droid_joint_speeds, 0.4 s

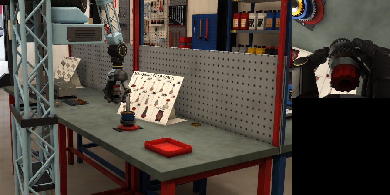R joints -61 64 -12 101 34 20 -107, 456 490 138, -1 -2 -100, -64 77 -1, 63, tips 0 -40 175, 30 37 178, 0 46 178, -30 31 176. Torso joints 872. Camera -356 -1657 544, 41 89 -17, 91 -42 1

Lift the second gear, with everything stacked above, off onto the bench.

[0.05, 0.35, 0.09, -0.27, -0.01, -0.11, 0.03, 0.68, 0.000, 0.000, 0.000, 0.000, 0.000, 0.000, 0.000, 0.000, 0.000, 0.000, 0.000, 0.000, -0.001]
